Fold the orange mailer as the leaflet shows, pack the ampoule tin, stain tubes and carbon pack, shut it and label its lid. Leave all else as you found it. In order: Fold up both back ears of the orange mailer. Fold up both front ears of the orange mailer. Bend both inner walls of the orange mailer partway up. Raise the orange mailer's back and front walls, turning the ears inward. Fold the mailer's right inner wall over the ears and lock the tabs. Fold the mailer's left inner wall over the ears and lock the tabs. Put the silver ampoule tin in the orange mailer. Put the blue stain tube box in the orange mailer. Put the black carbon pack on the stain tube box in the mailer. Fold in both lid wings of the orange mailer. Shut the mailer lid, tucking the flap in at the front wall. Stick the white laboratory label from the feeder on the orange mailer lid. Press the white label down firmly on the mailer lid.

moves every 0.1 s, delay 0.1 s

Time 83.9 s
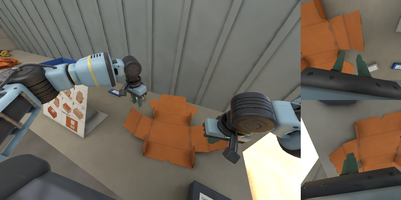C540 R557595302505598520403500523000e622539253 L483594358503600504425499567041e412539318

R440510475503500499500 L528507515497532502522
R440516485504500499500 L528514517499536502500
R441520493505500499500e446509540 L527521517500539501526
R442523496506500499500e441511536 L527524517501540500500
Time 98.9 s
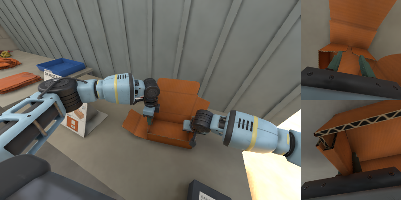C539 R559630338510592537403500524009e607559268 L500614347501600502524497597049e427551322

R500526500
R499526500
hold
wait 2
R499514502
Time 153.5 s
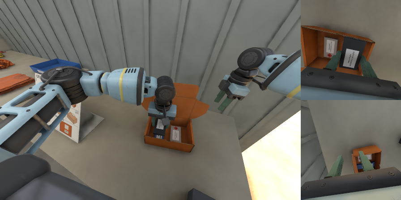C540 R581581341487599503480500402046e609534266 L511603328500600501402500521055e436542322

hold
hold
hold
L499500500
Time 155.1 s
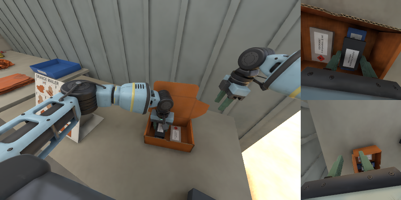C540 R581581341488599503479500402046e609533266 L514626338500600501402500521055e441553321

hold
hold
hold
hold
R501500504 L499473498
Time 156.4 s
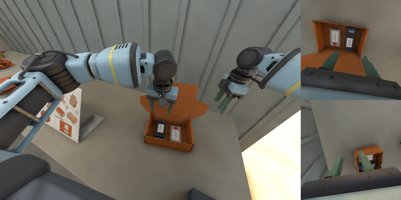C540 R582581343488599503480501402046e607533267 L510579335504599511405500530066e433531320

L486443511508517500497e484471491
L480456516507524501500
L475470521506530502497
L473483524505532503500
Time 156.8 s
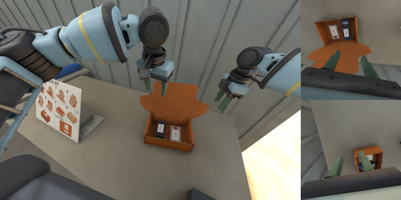C540 R582581343488599503480501402046e607533267 L503557340509598520417496556058e426520317

L473491524505533504497
L473498523504533504500
L473502523503533504497e478509497
L473508523502533505500e481509497
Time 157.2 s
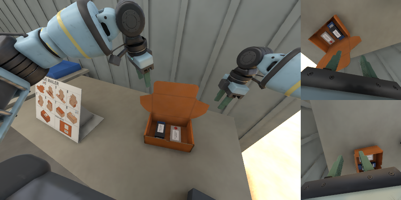C540 R582581343488599503480501402046e607533267 L491554350514597521453488588052e415522316

L474515522501533505500e484511498
L475529522497532505500
L476541521494530504497
L481553516491523504500
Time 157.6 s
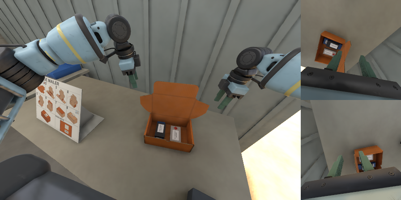C540 R582581343488599503480501402046e607533267 L480564360515598512500488599049e409528316

L487555511490516504497
L494536505493509503500
L498513502
hold
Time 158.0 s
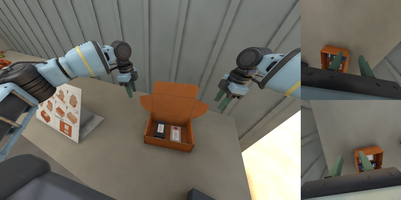C540 R582581343488599503480500402046e607533267 L475581364512599497520500598046e410538317

hold
hold
hold
L501499500
R500500501
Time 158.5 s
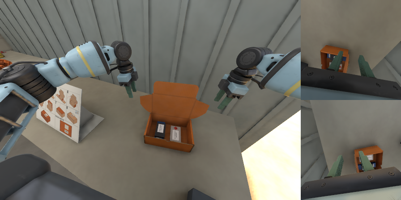C540 R582581343488599503480501402046e607533267 L475582364512599498520500598046e410539317

hold
L501500500
hold
hold
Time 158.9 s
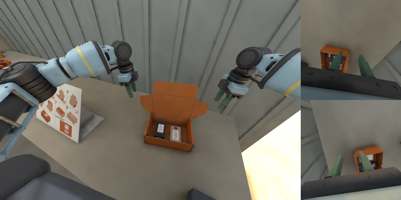C540 R582581343488599503480501402046e607533267 L476581364512599498520500598046e410538318

R485508500499500498481 L514508496501500503482e511497503
R471516500499501496469 L527516493501501505470
R468521501 L529521493
R477520502500500498470 L522520496500500502472
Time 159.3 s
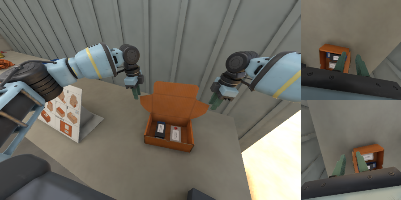C540 R574586343492600502480500402023e605534270 L483586362508600499521500598021e415538319

R486513501 L512513497
hold
R495504501
hold
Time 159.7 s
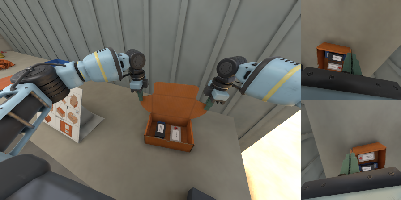C540 R571589344493600502479501402002e603536272 L486589362506600499520499598002e419540321

hold
R495504501500502501500 L505505498500499499500
R493504496500512501500 L505505493500489499500
R490504491500523501500e507496495 L505505488500478499500
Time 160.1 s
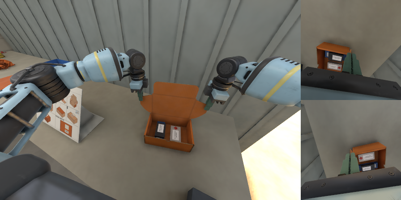C540 R571589343494600502472501404002e603536271 L486589361507600499513500599002e419540320

R488504488500528501500 L506505485500473499500
R487504488500529501500 L507505484500471499500e493497498
R486504490500528501500 L508505484500471500500
R485504490499528501500 L510504485499472500500
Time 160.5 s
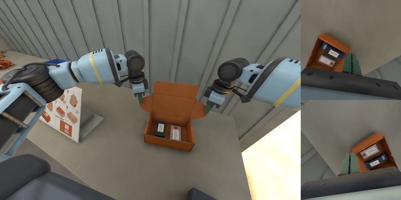C540 R568589338495600506439501421002e607534268 L487589355507600503476499597002e415539319

R484504491499528501500 L511504485499472500500
R483503492499528501500e498494500 L511504486499472500500
R483503493499528501500e495494503 L512504487499472500500
R483503495499528500500e493494504 L513504489499472500500
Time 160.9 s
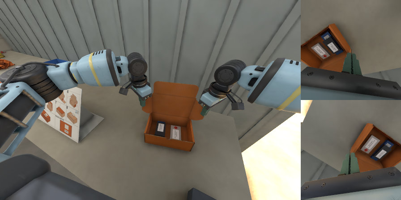C540 R563589334497600507411500454002e608532267 L490589349506600506438499578002e415538319

R483503496499527500500 L514504490500472500500
R483503497500527500500 L514504490500472500500
R482504497501528501500 L514505491501472499500e512496502
R483505497503527501500 L513506491503473499500
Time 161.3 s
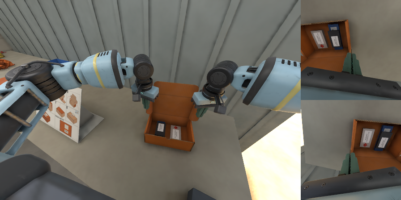C540 R555589332500600510400500501002e605530269 L496589345504599509408500540002e420537320

R484507496507524500500 L512508490506475497500
R486510494511521499500 L509511489510479496500
R490514490516512498500e507496494 L504515488515488496500
R495518487519504497500e510498492 L499518487519496496500
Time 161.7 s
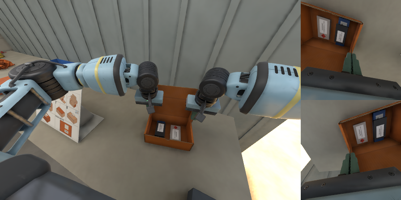C540 R550592330505597523405498530002e605529268 L499592341505597523401502512002e421537320

R497519485521500496500e509501493 L497520486521500496500
R497520486522499495500 L497521487522501496500
R497521487521498495500 L497521489522501496500
R498521489521498495500 L497521490522501497500
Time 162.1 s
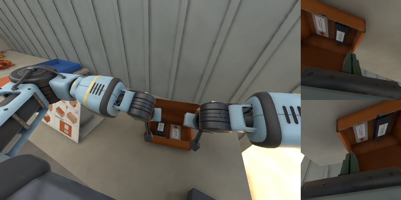C540 R549600324512584553405495530002e609529265 L498600335511584554401505513002e418540320

R500520491521495493500 L496520492522504499500e510517502
R501518492519493492512 L495518495521506501500e509514502
R500511495511495495500 L497511497513504501500
hold
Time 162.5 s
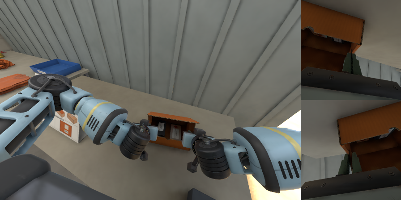C540 R549608321516564575403498522014e608538267 L496608332516564575402501520002e421547320

hold
hold
R500499499
R500496495
R499487485499497500500e505489494
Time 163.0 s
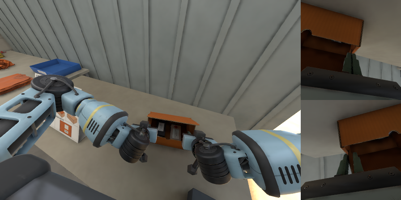C540 R549607320516563576402498522014e608539267 L496608332516563576402501520002e422548321

R501480477498493499507e514481486
R509483481494483499500e529475468
R517491491490475500504e540474451 Le501501500
R520493496487476507500e540478443
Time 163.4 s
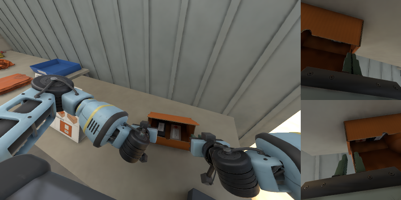C540 R551601313503568574400500504025e615532260 L497608332516563576402501520002e422548321

R517490497486482515500e535491444
R509486498486496524500
R503485499486508529505
R500487500484514531500
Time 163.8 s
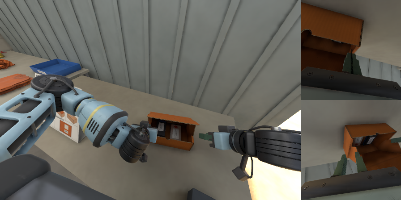C540 R557596312472576558404473490030e629527238 L496608332516563576402501520002e422548321

R501488500483515531500
R501488499484515531500
R501488499484516531505
R500488498484515532500
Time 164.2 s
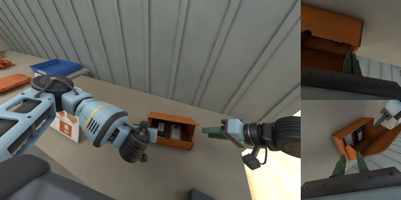C540 R558590311447569549432431524035e634531228 L496608332516563576402501520002e422548321

R500487499484515532500
R500488499484515531500
R500488499484515531504
R499488498484513532500
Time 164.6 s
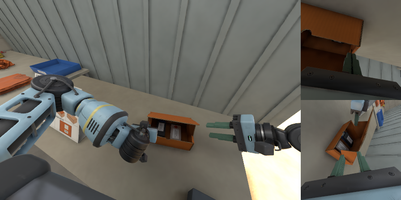C540 R558585311431553549471418549039e637538223 L496608332516563576402501520002e422548321

R498488498485510532500
R496491499489501527500
R493494500495492521500
R490495500499488519500
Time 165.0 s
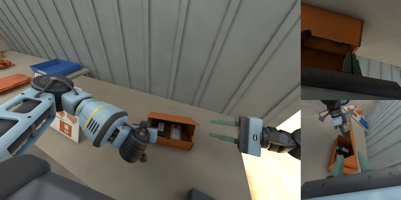C540 R557581311417530546509425565039e638549218 L496608332516563576402501520002e422548321

R489495499501486519500e491537514
R489496499502484518500e486546518
R490498499503482517500e482548520
R493499499502487512500e484535516
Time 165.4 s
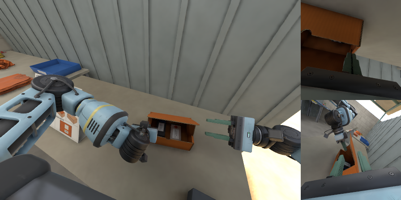C540 R553579310404506527514427567039e634565224 L496608332516563576402501520002e422548321

R496499500501494506500
hold
hold
hold
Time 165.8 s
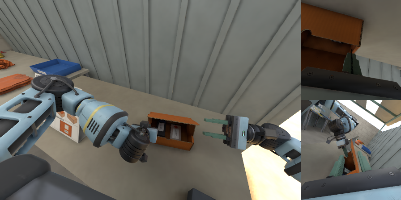C540 R552579310402497518514427567039e630574228 L496608332516563576402501520002e422548321

R500500500
hold
R500499499
L499500500
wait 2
R499501500500500500493
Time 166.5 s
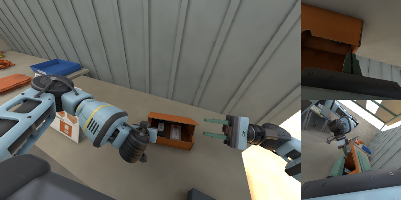C540 R552579310402497518514427567039e630574228 L496608332516563576402501520002e422548321

R492502503
R485503506501500500491e492513507
R482503508e490517509 L500500500
R483503508501501500500e490516508
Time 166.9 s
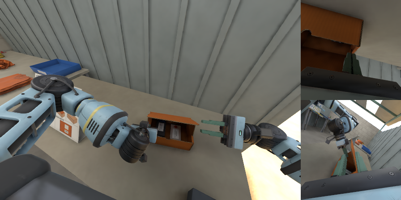C540 R548580312402497518514426566024e628578231 L496608332516563576402501520002e422548321

R489502505e494509504
Re498503501
hold
R501500500500500500476
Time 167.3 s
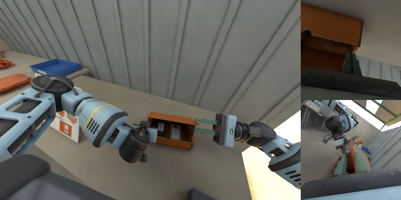C540 R544580313402497519515426565024e626580232 L496608332516563576402501520002e422548321

hold
hold
hold
hold
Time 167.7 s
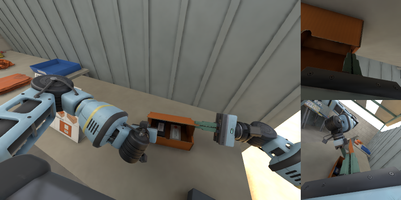C540 R544580314402497519515425565002e626580232 L496608331516563576402501520002e422548321

hold
R500501499499500499500 L500499500501500499512
hold
R500501499 L500500499500500500500
hold
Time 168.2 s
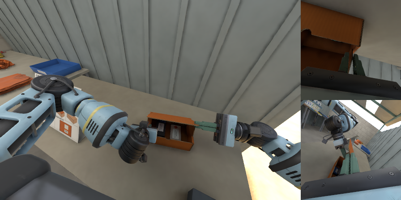C540 R544580314402497519515426565002e626580232 L496608332517562576402501520014e422548321

hold
L500498498
L497492492500502500500
L493482482499504501500
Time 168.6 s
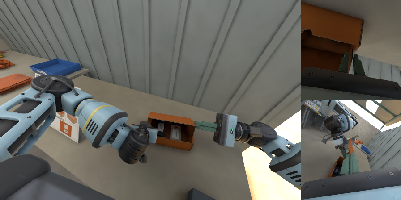C540 R544580313402497519515426565002e626580232 L496607331516563576402501520014e422548321

L488481485495511503505
L484489500491521505500e446474484
L481493514487523504512e434471475
L482490520482518501500
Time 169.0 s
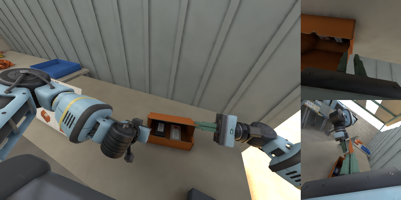C540 R544580314402497519515426565002e626580232 L491602328528570565409499541026e410542318

L485486523478512499516
L492483525476506497500
L496482526476501497500e492498494
L501484528477503498521e503506504
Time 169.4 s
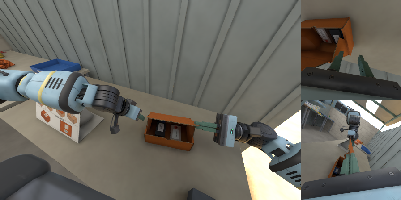C540 R544580313402497519515426565002e626580232 L485595338538585536416517551043e391532308

L507489531479511499500
L516492532482516499526
L524497529484516499500
L530503525485515499516
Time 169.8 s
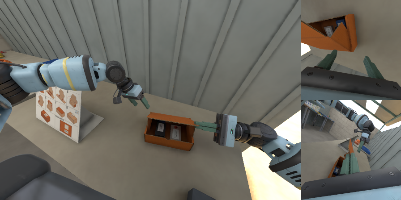C540 R544580313402497519515426565002e626580232 L490590351543590503424534556083e397534312

L540513516487511499500
L550522508489506500509
L556527504491504500500e567518512
L556527503492503500503e569519505
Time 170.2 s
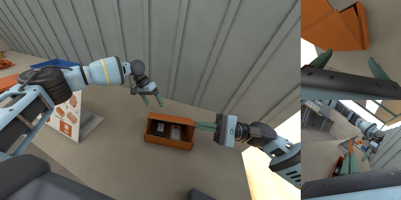C540 R544580313402497519515426565002e626580232 L508597357542588479433546559103e421541320

R500501500 L548529498494502500500e558520499
L537530491496501500500
L522523487
L510511485
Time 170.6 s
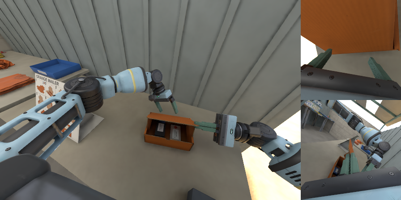C540 R544580313402497519515426565002e626580232 L527610354541586470435551557106e447551321

L502503490
hold
hold
hold
R499505498510500497500e495512497 L499502499
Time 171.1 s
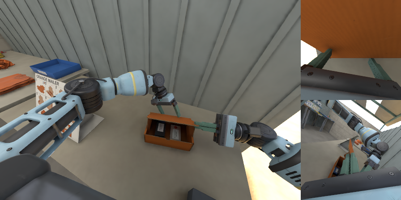C540 R544580313402497519515426565002e626580232 L528610352542586471435551557106e445551321

R499509495521499495500e490524493 L499502498
R498511494526499495500e487528492 L499502498
R498511494527500495500e487526492 L499502498
R498511496528500494500e489521493
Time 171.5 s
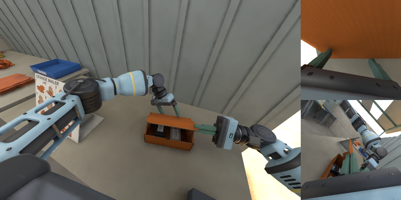C540 R544583311402498518510412546002e623588229 L528610351542586471435551557106e445551321

R499511497528500494500e491515496 L499502499
R499510499528500494500e492511497
R500511500528500494500e492510498
R500510501528500494500
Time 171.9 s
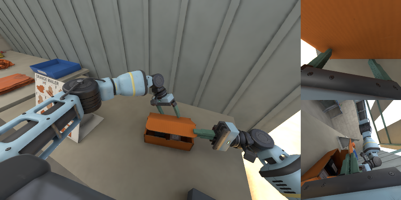C540 R543588309401499517502400509002e619595227 L528610351542586471435551557106e444551321

R500510502528501495500
R500510504528501495500
R500510505527501494500
R501509506527501494500 L500502499
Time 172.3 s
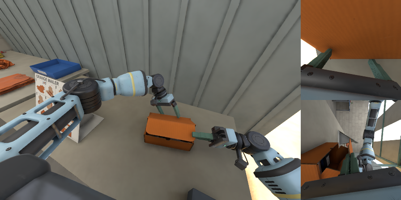C540 R543593310401500517495405470002e615600226 L528611351542586471435551557106e444551321

R501509506527501494500e492507502
R501509507527501495500e492507503
R501509508527501495500e491507504
R501508509527501495500 L500503500
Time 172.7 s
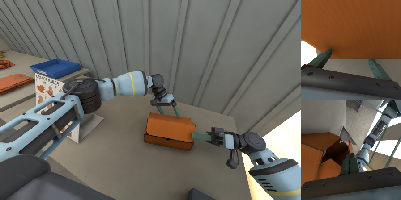C540 R544597312402502517487424437002e611603227 L528611351542586471435551557106e444551321

R501507508525501495500
R500505506516501497500
R500502502505501499500
R499500498493501502500
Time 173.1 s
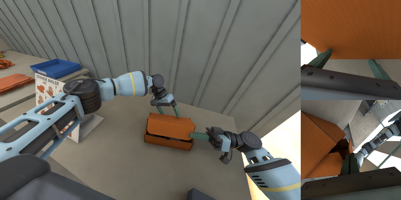C540 R544600314402503518483449416002e608606228 L528611351542586471435551557106e444552321

R498498495485501503500 L500503500
R498498493481501504500 L500504499500499501500
R498498492480500504518
R498498492479500505500 L500505499
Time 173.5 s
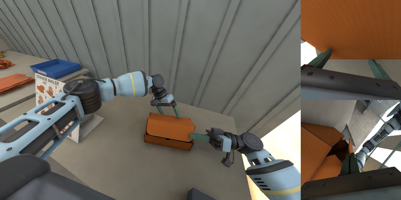C540 R544599312402503518485434426002e609605227 L528611351542586471435551557106e444552321

R501499491478501504513e511493492 L500505500
R514498488479500504500e516489488
R527496487481501501493 L500503500
R521495482480504491500
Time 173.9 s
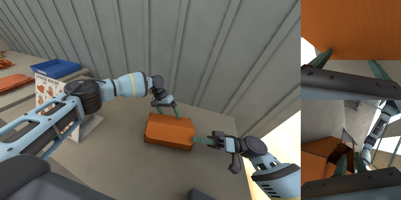C540 R545598308402502518489414450025e614602223 L528612351542586471435551556106e445552321

R506493477478507480489
R496492475478508474500
R492492475478507473497
R489494478479507473500
